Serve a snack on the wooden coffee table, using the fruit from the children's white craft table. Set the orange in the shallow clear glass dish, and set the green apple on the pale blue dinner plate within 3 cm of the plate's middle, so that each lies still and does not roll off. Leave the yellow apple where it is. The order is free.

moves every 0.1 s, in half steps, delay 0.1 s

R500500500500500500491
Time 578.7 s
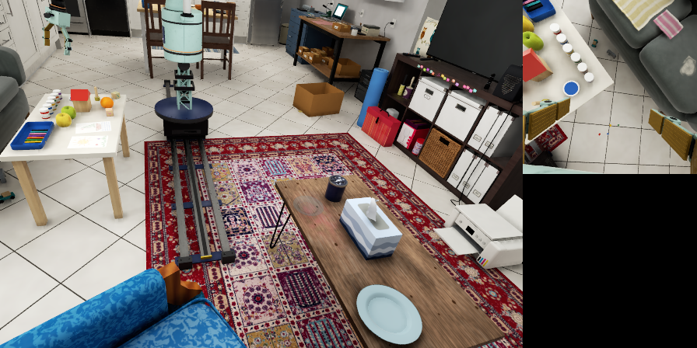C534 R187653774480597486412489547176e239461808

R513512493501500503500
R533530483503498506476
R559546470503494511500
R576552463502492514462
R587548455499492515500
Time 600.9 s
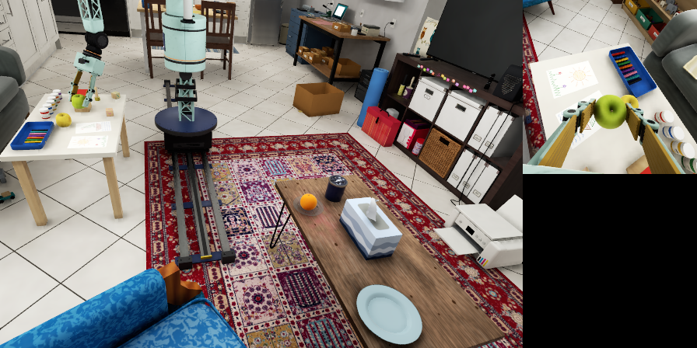C534 R273682655476587457405487529072e294491698

B498536530
B498539532
B499543534
B501546537
B502550539
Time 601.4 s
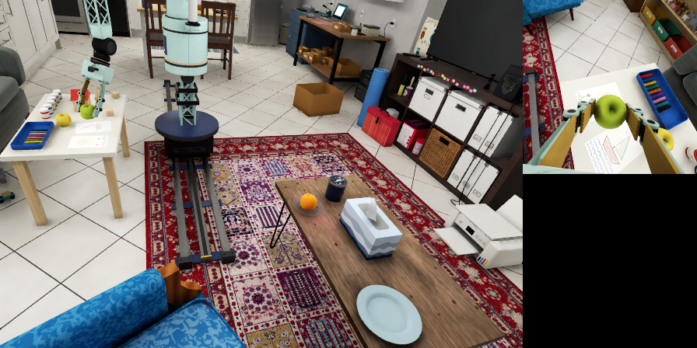C534 R298682626480587455402487518072e315491672

B503554541
B506557543
B508560545
B509563547
B512566549
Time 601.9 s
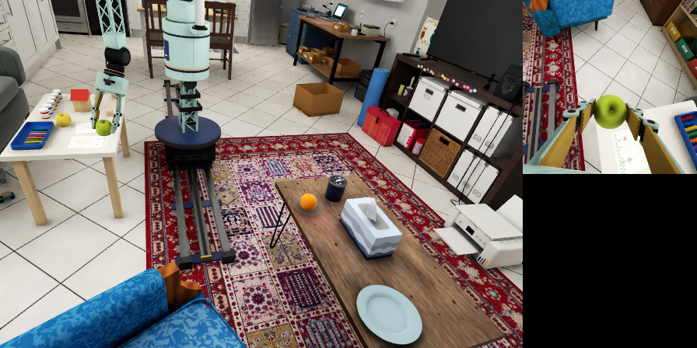C534 R336682587487587453401487503072e344491636

B516568550
B519570551
B521571552
B524572553
B528572554
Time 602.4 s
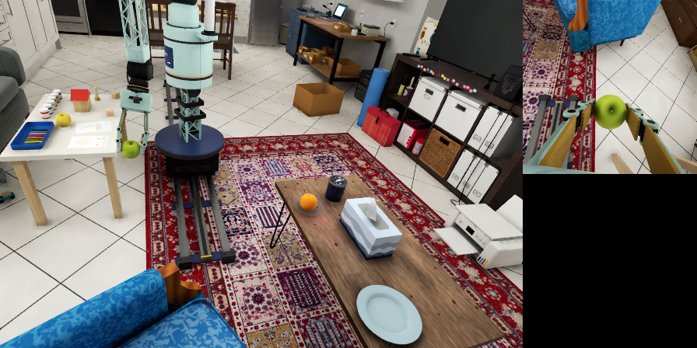C534 R383682544496587451402487485072e382491595

B531572554
B534572555
B537571555
B540570555
B543568555
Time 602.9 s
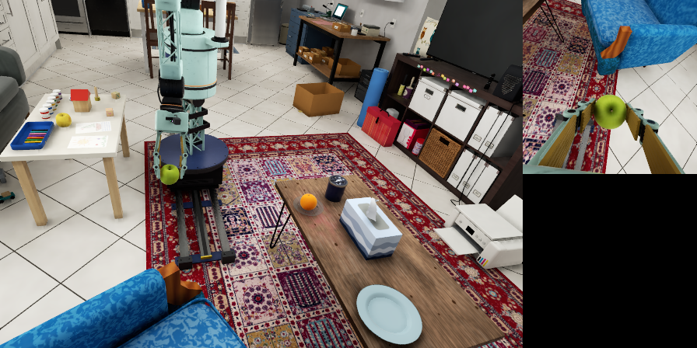C534 R434682505505587451407487466072e424490555

B546565555
B547563554
B548560554
B550557553
B551553552
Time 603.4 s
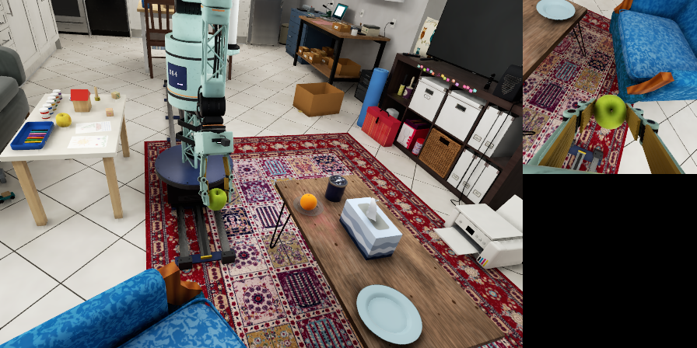C534 R485682474515587453415487449072e466490521

B550550550
B550546550
B550542548
B549538547
B548535544
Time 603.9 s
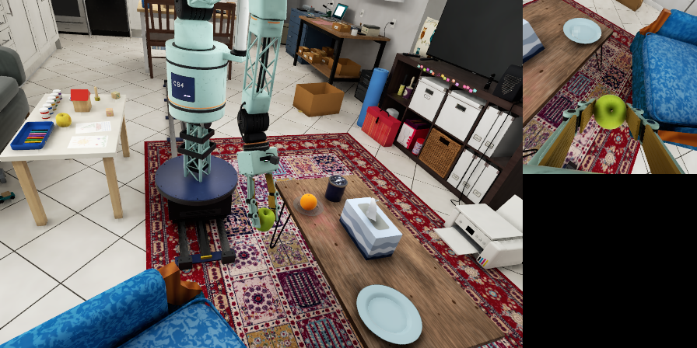C534 R528682453523587457425487435072e503490497

B546532543
R500498500 B544529540
B542525539
B540521536
B537519534
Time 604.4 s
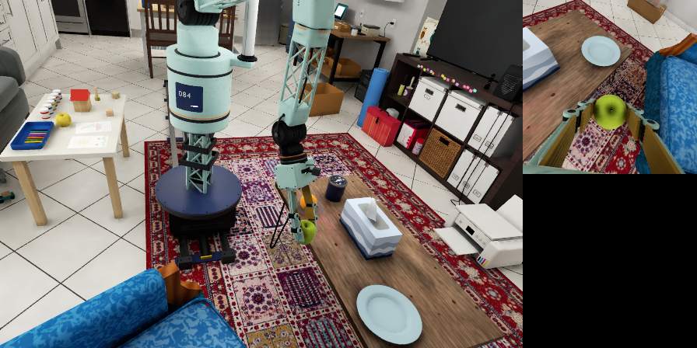C534 R562682443529587461436487424072e531490481

B534517531
B531514529
B528512526
B525510523
B522509520
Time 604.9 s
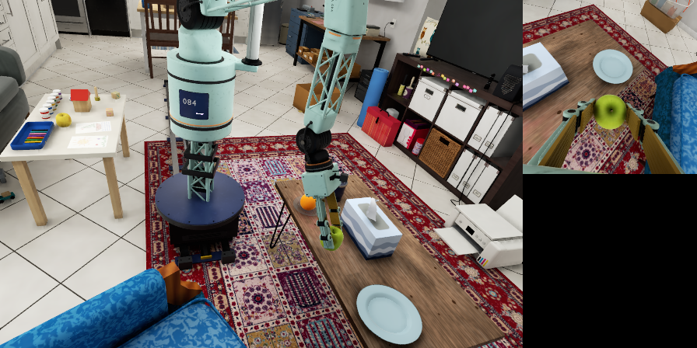C534 R584682439533587464444487418072e550490474

B518507517
B515505514
B512504511
B508503508
B505502505
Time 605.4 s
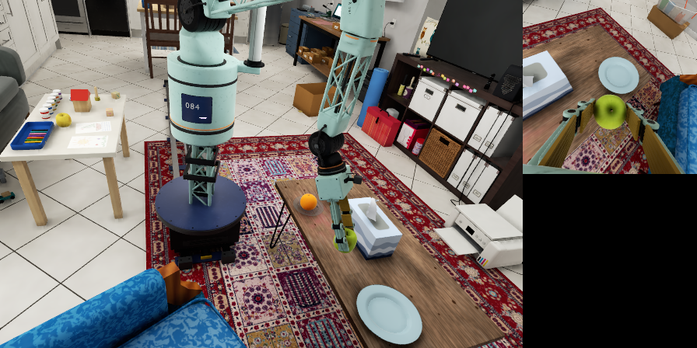C534 R594682438535587466449487415072e560490470

hold
hold
hold
hold
R504502497
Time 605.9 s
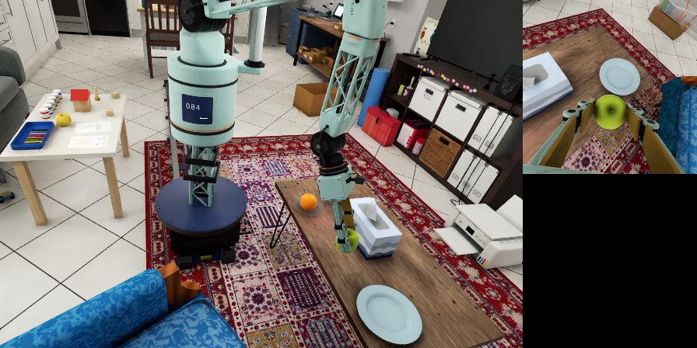C534 R595682438536587466449488415072e561490470

R518510478
R538522457
R555534438
R565538428
R568540420
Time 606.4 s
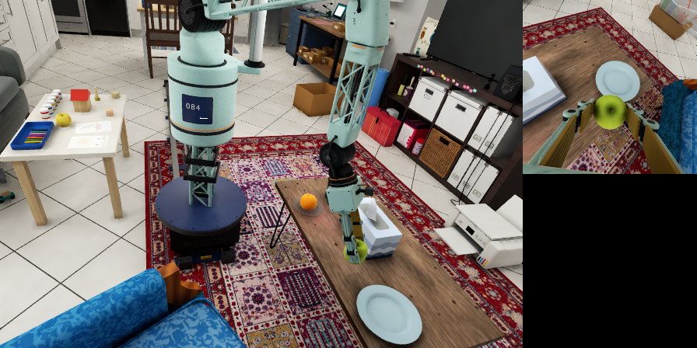C534 R603687428535587467449488415072e562495468

R570540421497502496500
R569542423
R568546425
R565552426
R561558430
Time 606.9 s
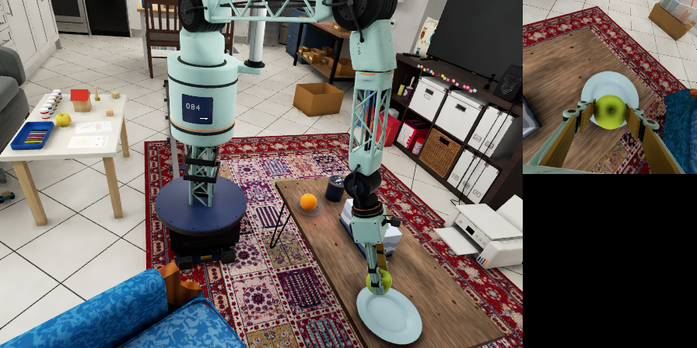C534 R621699409535588467449488415072e564512464

R549562444
R534564461
R517556480
R505546494
R502524501
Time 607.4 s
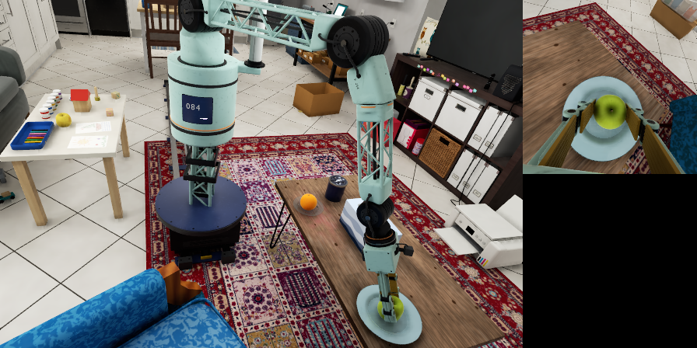C534 R631715398535587466449488415072e565533462

R501508503496500498500
R499502502498500499497
hold
hold
hold
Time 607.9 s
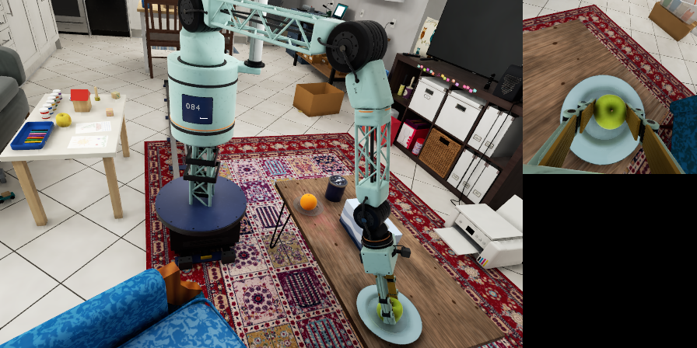C534 R631716398536586465448487415072e565536462

hold
hold
R499504502500500500515
hold
hold
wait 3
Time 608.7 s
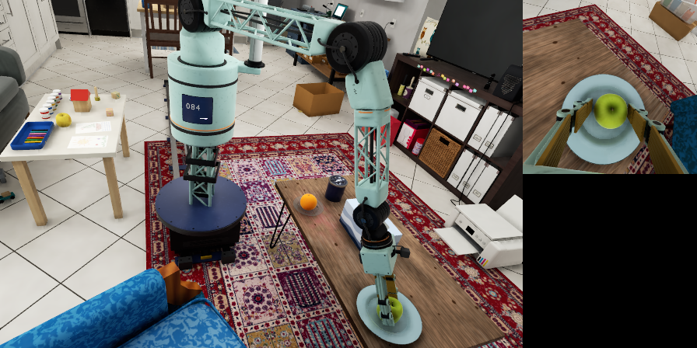C534 R630717398536586465448487415087e565537462

hold
hold
R491476509
R481452519500500500506
R473424526
R469418529502500501521
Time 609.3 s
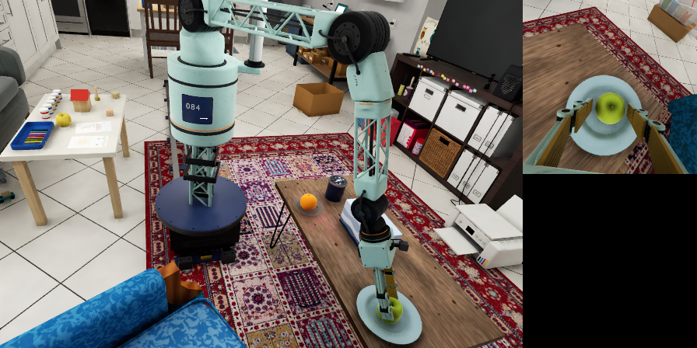C534 R628710401537586464448487415087e565531462

R472408528
R473404526501500503525
R476406524
R477408522501500503523
R481416519
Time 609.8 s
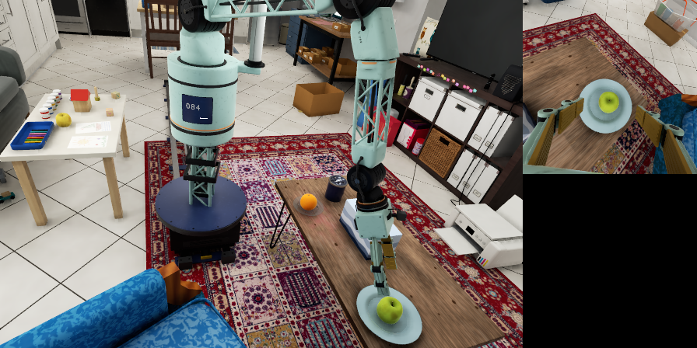C534 R621687408537586464448486416129e562506465

R485430515
R491458509
hold
hold
hold
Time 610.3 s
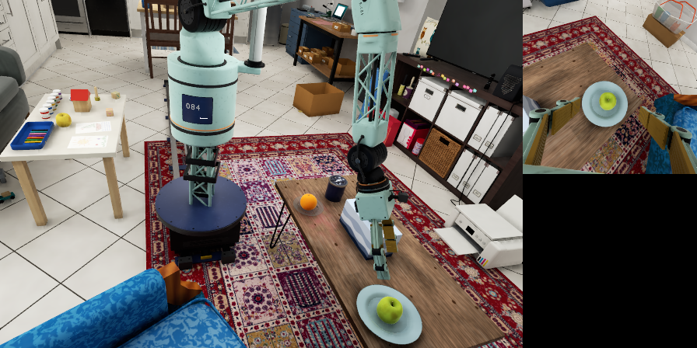C534 R618676410536586464448487416140e560491468

hold
hold
hold
hold
hold
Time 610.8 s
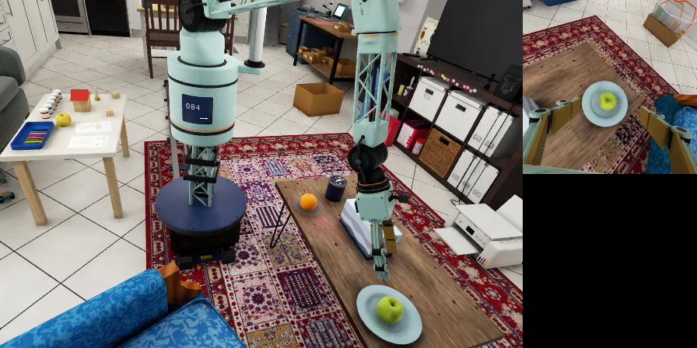C534 R618676410536586464448487416140e560491468

hold
hold
hold
hold
hold
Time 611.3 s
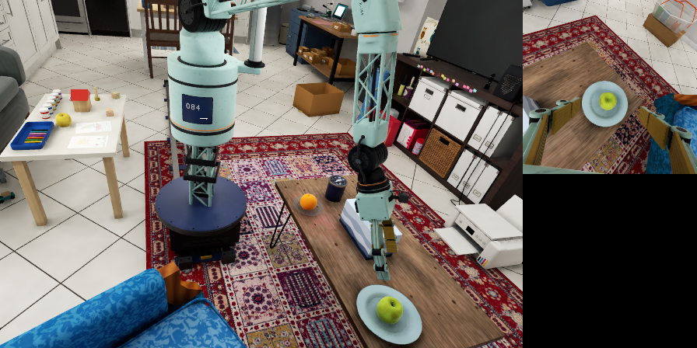C534 R618676410536586464448487416140e560491468

done
